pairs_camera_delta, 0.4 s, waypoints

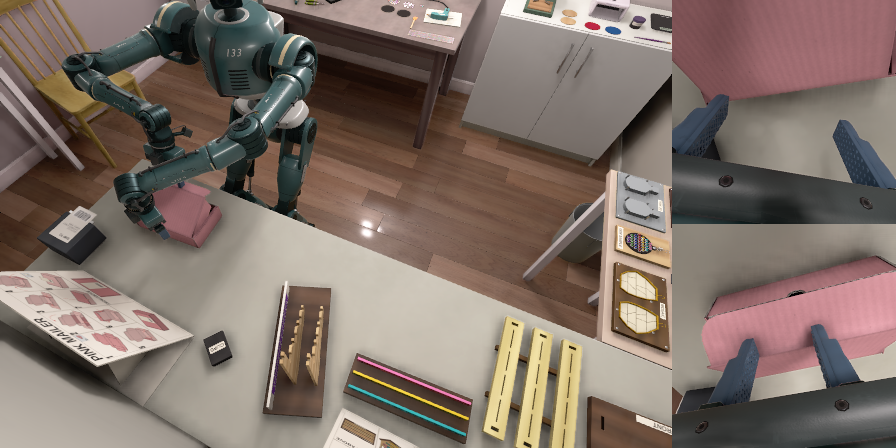R -504 -134 1108, -9 72 68, 92 32 -21, 50. L -525 -7 1042, -18 37 91, 64 75 -17, 99. Base. Camera 976, 1 -56 -83

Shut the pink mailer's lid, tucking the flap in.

R: position x=+5 y=-6 z=+13 rotation rx=-2.4 ry=-1.0 rz=+0.8 | L: position x=-12 y=+8 z=+38 rotation rx=-0.5 ry=-0.2 rz=-0.5 | base forward=+0 left=+0 turn_left=+0.0
